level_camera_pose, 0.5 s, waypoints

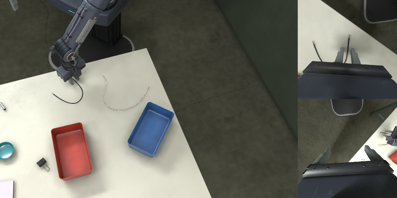R -465 939 859, 0 100 0, 86 0 -52, 110. L -217 1208 681, 0 100 0, 68 0 73, 22. Camera 1221, 8 89 44, 100 -9 0
R384735465500600500586500448110 L446802420500600500568500573022

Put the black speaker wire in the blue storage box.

R384735465500600500585500448110 L446802420500600500569500573000
